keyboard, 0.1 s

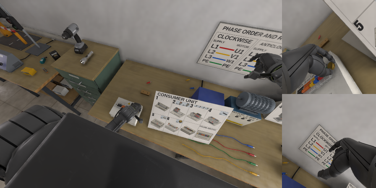R 453 310 321, 17 89 43, 33 -46 82, 42, tips 13 2 104, 13 77 105, 5 37 63, -8 34 56, -18 33 50. L -25 692 285, 0 100 1, -38 1 -93, 2, tips 3 -28 104, 23 -48 106, 6 -38 58, -8 -35 52, -18 -34 47. Base. Head 22 58. Camera 1552, 0 85 53, 100 0 0

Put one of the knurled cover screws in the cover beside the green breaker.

R> x1 L> z3 thumb 1 2 0 index -1 -1 0
